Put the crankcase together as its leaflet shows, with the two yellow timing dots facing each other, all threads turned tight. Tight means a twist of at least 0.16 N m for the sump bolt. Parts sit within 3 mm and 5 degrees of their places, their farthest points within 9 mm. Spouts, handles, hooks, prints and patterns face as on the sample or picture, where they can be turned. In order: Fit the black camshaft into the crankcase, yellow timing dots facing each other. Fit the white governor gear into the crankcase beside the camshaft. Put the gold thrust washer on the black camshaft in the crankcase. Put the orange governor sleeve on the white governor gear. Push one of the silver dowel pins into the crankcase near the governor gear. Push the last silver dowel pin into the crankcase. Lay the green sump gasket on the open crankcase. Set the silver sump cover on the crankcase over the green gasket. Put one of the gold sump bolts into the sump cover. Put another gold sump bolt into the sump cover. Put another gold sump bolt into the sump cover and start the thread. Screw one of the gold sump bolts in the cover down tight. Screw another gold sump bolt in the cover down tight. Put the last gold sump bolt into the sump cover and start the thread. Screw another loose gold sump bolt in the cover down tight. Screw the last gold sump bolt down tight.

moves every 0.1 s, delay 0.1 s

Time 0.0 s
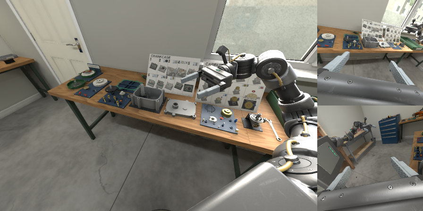C541 R529558340407524470472508596110e630577319 L376562309564527572575496434110e347572204 E476541

hold
R500499500 L500498500
R500495500e500495500 L500495500e500495500
R500490500e500490500 L500490500e500490500
R500485500e500484500 L500485500e500485499
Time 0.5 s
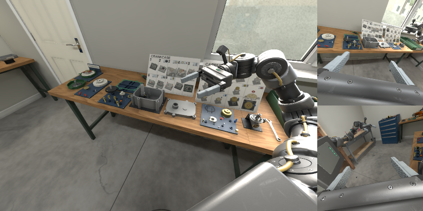C541 R529557340407524470472508596110e630577319 L376562309564527572575496434110e347572204 E476541

R500480499e500481500 L500481499e500481500
R500476499e500478501 L500476500e500478501
R500475500e499478502 L500475500e500478502
R500477500e499479501 L500476500e500479501
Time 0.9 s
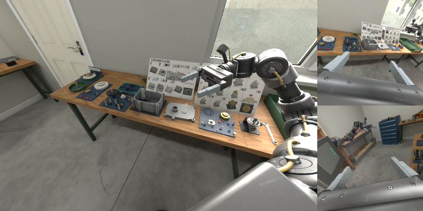C541 R529556340408524470472508596110e630576320 L376561309564527572575496434110e346571204 E476541

R500478500e500479500 L500478500e500479500
R500480500e500480499 L500481500e500480500
R500479500e500479500 L500479500e500479500
R500479500e500479500 L500479500e500479500
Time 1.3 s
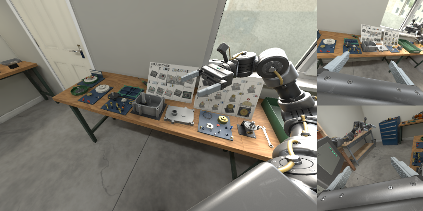C541 R529556340407524470472508596110e630577320 L376561309564527572575496434110e346573204 E476541

R500480500e500480500 L500479500e500479499
R501480500e500480500 L501481500e500481499
R500480500e500481500 L500481500e500481500
R500480500e500481500 L500481500e500481500
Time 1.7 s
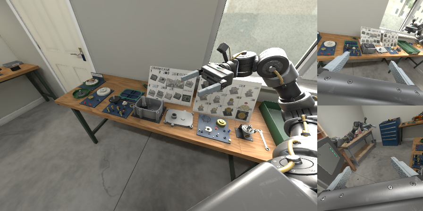C541 R529555340407524470472508596110e630576320 L376560309564527572575496434110e346571204 E476541

R500483500e500482499 L500482500e500482500
R500481500e500481499 L500480499e500481500
R500480500e500480500 L500480499e500480500
R500479499e500480500 L500479500e500480500
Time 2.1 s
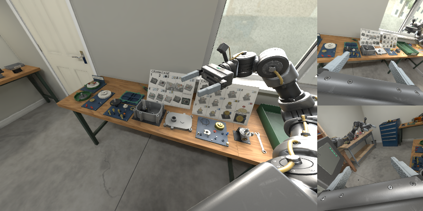C541 R529556340407524470472508596110e630576320 L376560309564527572575496434110e346571204 E476541

R500480499e500480500 L500480500e500480500
R500480500e500480500 L500480500e500480500
R500480500e500480500 L500480500e500480500
R500480500e500480500 L500480500e500480500
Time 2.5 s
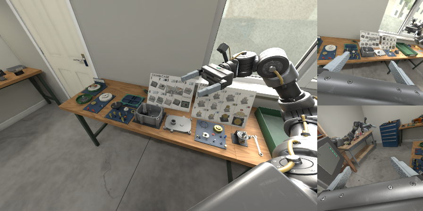C541 R529556340407524470472508596110e630576320 L376560309564527572575496434110e346571204 E476541

R500480500e500480500 L500480500e500480500
R500480500e500480500 L501481500e500480500
R500480500e500480500 L500480500e500480500
R500480500e500480499 L500480500e500480499
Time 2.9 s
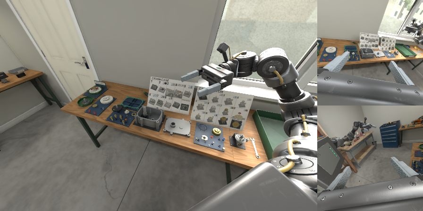C541 R529556340407524470472508596110e630576320 L376560309564527572575496434110e346571204 E476541

R500483500e501481499 L500482500e500481499
R500487500e501483498 L500487500e501483498
R500492500e501489498 L500492499e501489498
R500496500 Le500495499
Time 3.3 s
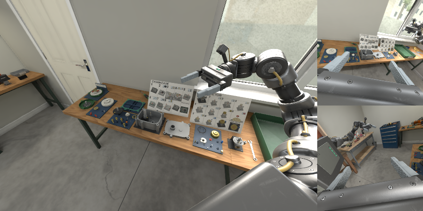C541 R529558340407524470472508596110e630577319 L376562309564527572575496434110e347572204 E476541

hold
L500499501
hold
L500499500
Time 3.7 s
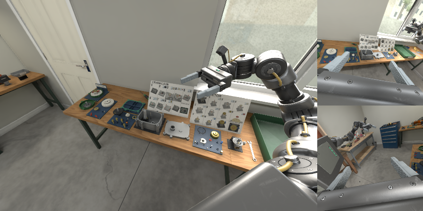C541 R529558340407524470472508596110e630577319 L376562309564527572575496434110e347572204 E476541

hold
B503500501
B510500503
R500500501 B520500507
B531500511
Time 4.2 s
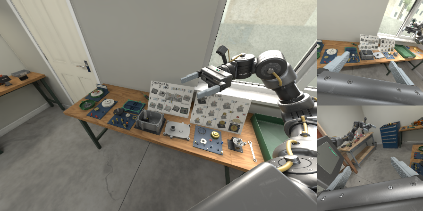C541 R529557341407524471472508596110e629577322 L376562309564527572575496434110e345572206 E476541

B540501514
B548501517
B555501518
B561501519
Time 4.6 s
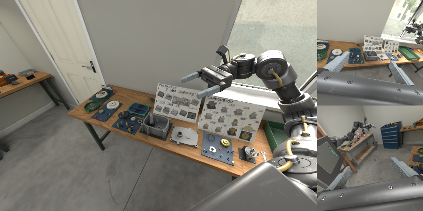C541 R529558340407524471472508596110e630577319 L376562309564527572575496434110e346572204 E476541

R499500501 B565501522
B567501523
B567502523
B568502524
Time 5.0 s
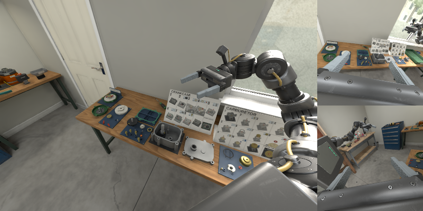C541 R529558340407524470472508596110e630577319 L376562309564527572575496434110e346572203 E476541

L499499498 B566501521
B562501518
B555501519
B549501518
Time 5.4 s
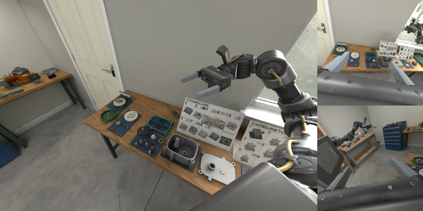C541 R529558340408524470472508595110e629577322 L376562308564527571575495434110e346572204 E476541

R502498496 B542501514
L501499497 B532501510
B523500507
B513500503
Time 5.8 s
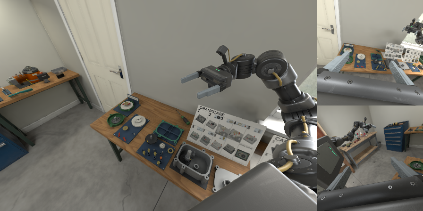C541 R529558340408524470472508595110e631577319 L376563308564527571575495434110e347572203 E476541

B504500500
B501500493
B502500483
B504500472
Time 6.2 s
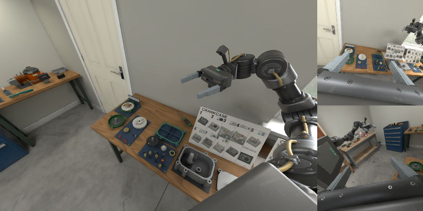C541 R529558340408524470471508595110e630577319 L376562308564527571575496434110e347572204 E476541

L500501505 B506500463
R501501503 L501501505 B508500454
R502501501 B509500446
B510500438
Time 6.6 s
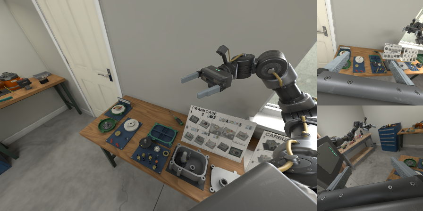C541 R529557340408524470472508596110e633577316 L376562309564527572575496434110e347572208 E476541

L502499499 B511500432
B512499427
R501500501 B513499423
B514499420
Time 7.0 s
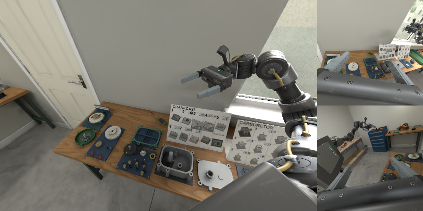C541 R529557340407524470472508596110e631577319 L376562309564527572575496434110e347572204 E476541

B514499420
L501499500 B514499418
B513499420
B513499421
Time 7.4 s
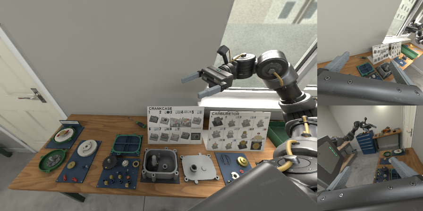C541 R529558340407524470472508596110e631577318 L376562309564527571575496434110e347572204 E476541

R500500499 B513499424
B512499429
B511499436
B510500443
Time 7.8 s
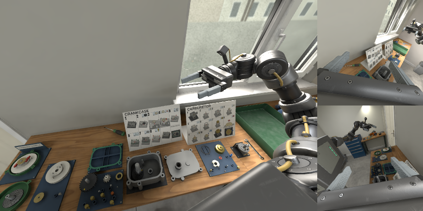C541 R529558340407524470472508596110e631577318 L376562309564527571575496434110e347572204 E476541

L500499498 B508500451
R499499499 B507500458
B505500466
L499500499 B504500477
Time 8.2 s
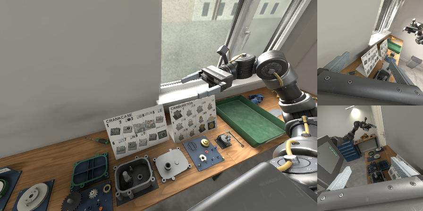C541 R529557340407524470472508596110e632577318 L376562309564527571575496434110e346572206 E476541

R499500499 L499500498 B502500488
R498500499
hold
hold
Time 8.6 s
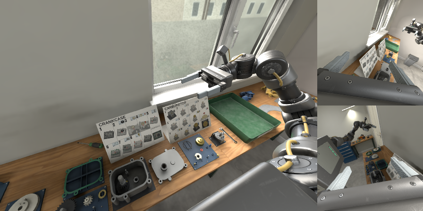C541 R529558340407524470472508596110e630577319 L376562309564528571575496434110e346572203 E476541

hold
hold
E501500
E515508
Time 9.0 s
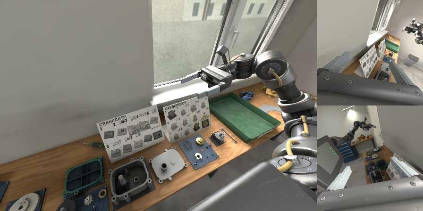C541 R529558340407524470472508596110e630577319 L376562309564527572575496434110e347572204 E476541

E542524
E572542
E591552
E589551
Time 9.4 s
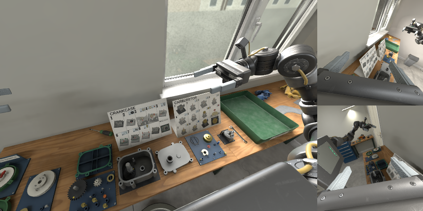C545 R544556336404524484485508599110e642575301 L388560326574527562565496424110e345570227 E484545

E564537
hold
hold
hold
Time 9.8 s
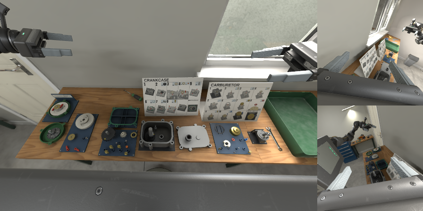C556 R575553320404524514516508598110e657572256 L424557359589527536539496408110e351567277 E502556

hold
hold
hold
L500505500499497501460
L500511499497493502460
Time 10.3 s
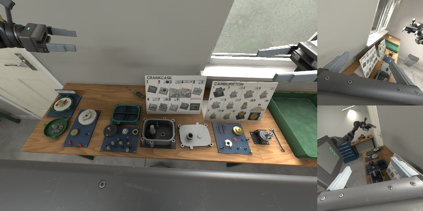C556 R576552319404524515518508598110e657572254 L426558360589528536539495408106e352567279 E503556

L500518498495488504460
L500523498495485505460
L500526498494483505460
L499528498493483505461
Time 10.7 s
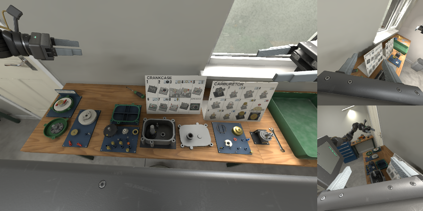C556 R576552319404524515518508598110e657572254 L426567360578537550556492418053e349567272 E503556

L499528498493483505500
L499528498494483505500
L499528497494482506500
L499527496493482506500
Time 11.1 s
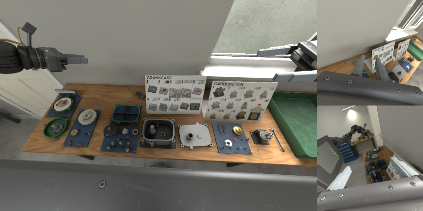C556 R576552319404524515518508598110e657572254 L425577359563546562574490433029e348567269 E503556

L499527496493483505500
L499528496493483505500
L499528495493482504500
L499528494493482504500
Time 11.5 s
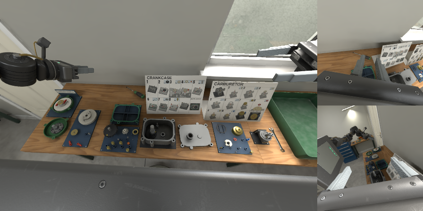C556 R576552319404524515518508598110e657572254 L425589357542556571589490455029e349569272 E503556

L500528492492482504500e512502530
L500527491492483503500e514494532
L500523491493485502500e513490530
L500521491494487501500e513482527
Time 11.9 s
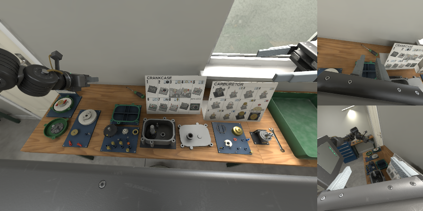C556 R576553319404524515518508598110e657572254 L425601353520566572598491481029e355569286 E503556

L500518492494488501500e511470527
L500518491494489501500e513462527
L500519490494488501500e517457531
L500520489494488500500e521455532
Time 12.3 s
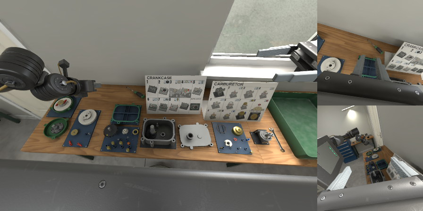C556 R576553319404524515518508598110e657572254 L425609350507571570600491499029e361556297 E503556

L500523487493486500500e533454538
L500526485491484500500e543458542
L500526483491483499500e551463542
L500528481490482499500e552475538
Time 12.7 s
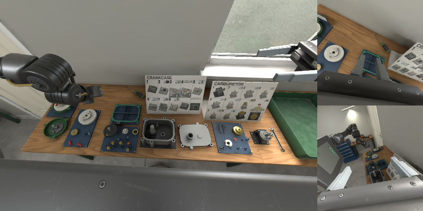C556 R576552319404524515518508598110e657571254 L425617345496577563598491518029e372541309 E503556

L500528479491482499500e551483534
L501528479491482498500e550488528
L502527478491482497500e546490522
L503527478491482497500e539497518
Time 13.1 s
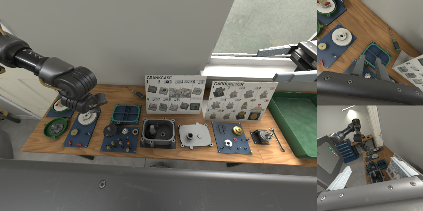C556 R576552319404524515518508598110e657571254 L426628337483585551590492543029e393533323 E503556

L503527478492482497500e530508515
L503527477492482497500e519516511
L503528477492483496500e511520507
L503529478492483496500
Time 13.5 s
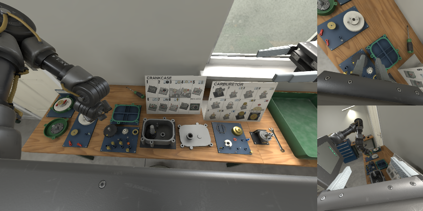C556 R576553319404524515518508598110e657572254 L427641326476591534574495568029e407538330 E503556

L502532479492483497500
L502536481492484497500
L500536488494489498500
L497535495497494498500
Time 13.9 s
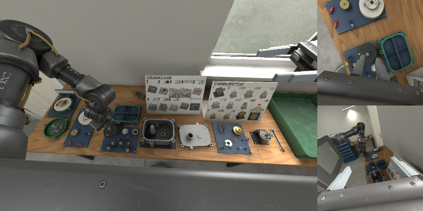C556 R576553319404524515518508598110e657572254 L428656319474595518557500582029e407550331 E503556

L496526500e486529493
L496516501e487520494
L498507501500500500500e492510497
hold
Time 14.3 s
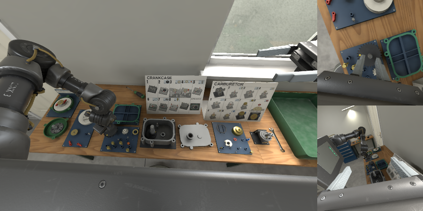C556 R576552319404524515518508598110e657572254 L427663319474595517555500583029e403558329 E503556

hold
hold
hold
L498508500
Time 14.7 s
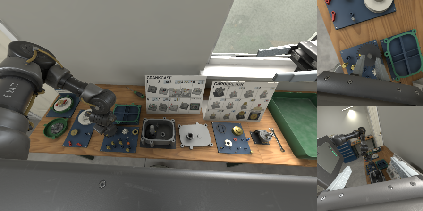C556 R576552319404524515518508598110e657572254 L426663319474595517555500583029e402559329 E503556

L497516501
L497519502
L497517502e492519493
L498514502e490519492
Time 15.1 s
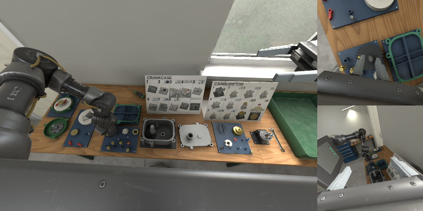C556 R576552319404524515518508598110e657572254 L426669320474595517555500583029e401563328 E503556

L498511501
L498506501
hold
hold
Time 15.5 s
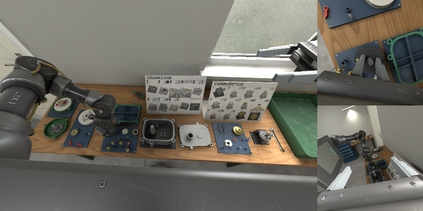C556 R576552319404524515518508598110e657572254 L425674320474595517555500583029e398569326 E503556

hold
L500500499500500500471
hold
hold
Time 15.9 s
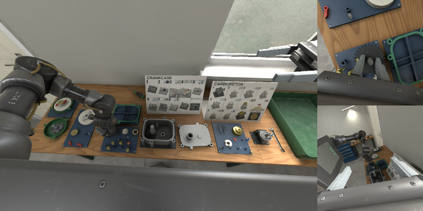C556 R576553319404524515518508598110e657572254 L425674320474595517555500583015e398569325 E503556

hold
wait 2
L500494500
L500484500
L503472500500501500500
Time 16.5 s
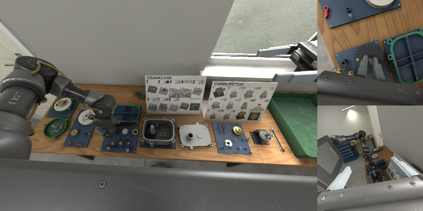C556 R576553319404524515518508598110e657572254 L425672320474595517555500583014e398567326 E503556

L507461500500503500500
L517458499500507500500e517467511
L530462499500512500500e538462517
L540471499500517501500e554469520
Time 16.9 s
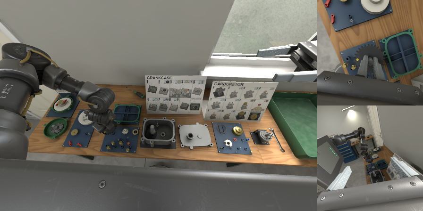C556 R576552319404524515518508598110e658571254 L430657320476595519561500579014e406554330 E503556

L546478499500519500500e560473516
L546483498500519500500e558476510
L546482499500519500500e553478506
L546483498500519500500e549483502
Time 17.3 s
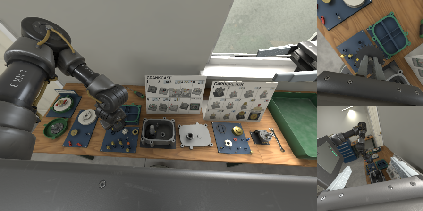C556 R576552319404524515518508598110e657571254 L448647319481595525580500560014e429543335 E503556

L546483498500519500500
L546485497500519500500e544482496
L547484498500520500500e543474493
L547483498500520500500e539476491
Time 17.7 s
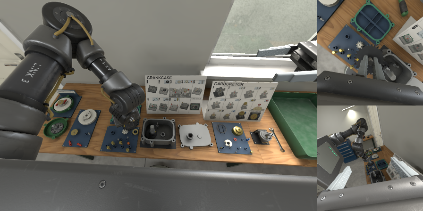C556 R576552319404524515518508598110e657572254 L468641319488595529593501535014e448535334 E503556

L547483497500519499500e529481492
L546483497500519499500e524486492
L546484497500519499500e522487492
L545486498500519500500e521490492
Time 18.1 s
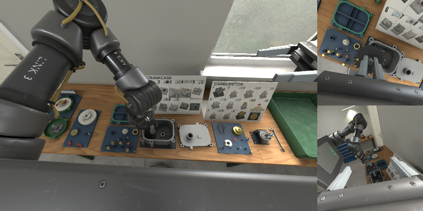C556 R576552319404524515518508598110e657572254 L487634317497595531600500508014e460529330 E503556

L546491498500520500500e522496492
L542506497500518500500e518515498
L533526498500513499500
L520544499500508499500
